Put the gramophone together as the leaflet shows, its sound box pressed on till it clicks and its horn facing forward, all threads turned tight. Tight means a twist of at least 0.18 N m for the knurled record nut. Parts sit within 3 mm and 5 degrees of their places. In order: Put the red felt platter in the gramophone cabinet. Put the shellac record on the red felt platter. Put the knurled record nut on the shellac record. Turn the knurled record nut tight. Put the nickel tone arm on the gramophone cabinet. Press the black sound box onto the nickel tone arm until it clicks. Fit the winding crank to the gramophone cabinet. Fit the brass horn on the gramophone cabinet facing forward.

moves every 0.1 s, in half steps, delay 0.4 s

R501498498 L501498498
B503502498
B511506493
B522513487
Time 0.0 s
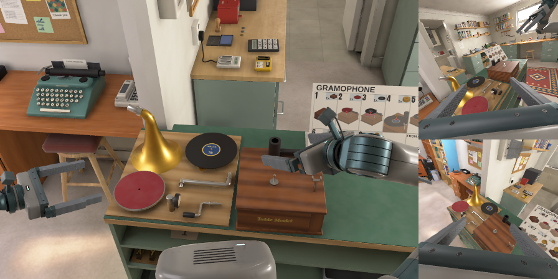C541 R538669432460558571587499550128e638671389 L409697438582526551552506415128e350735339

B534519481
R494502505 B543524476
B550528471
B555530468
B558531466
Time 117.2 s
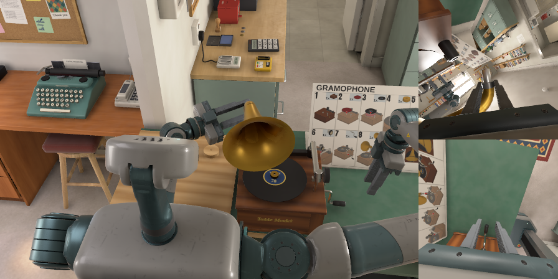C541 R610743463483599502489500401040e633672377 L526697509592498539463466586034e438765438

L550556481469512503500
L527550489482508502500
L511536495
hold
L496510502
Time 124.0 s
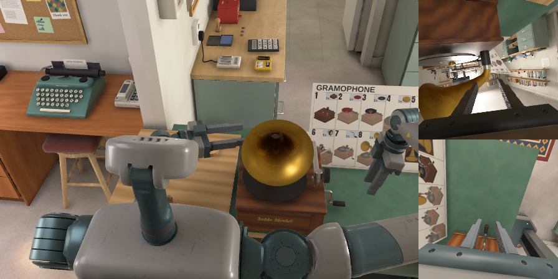C541 R610743463483599502489500401040e633672377 L516712497597511524477498597060e422770436

hold
hold
hold
hold
hold
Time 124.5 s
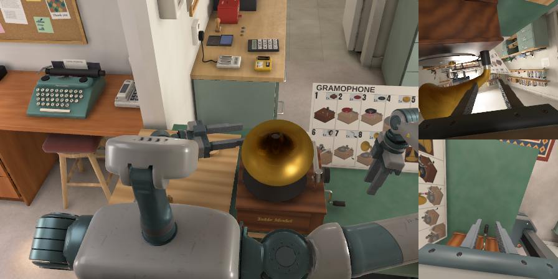C541 R610743463483599502489500401040e633672377 L516712497597511524477498597060e422770436

done
